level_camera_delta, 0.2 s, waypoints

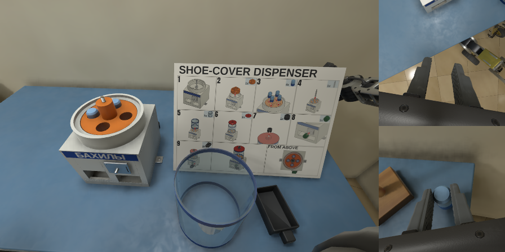R 434 410 596, -22 64 74, 96 0 28, 25. L -307 125 125, 12 98 13, 73 0 -68, 30. Base. Head -20 44. Camera 457, 0 70 72, 100 0 0

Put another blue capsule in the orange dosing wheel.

R498468499500500500475 L500500500 B500500500 E501500
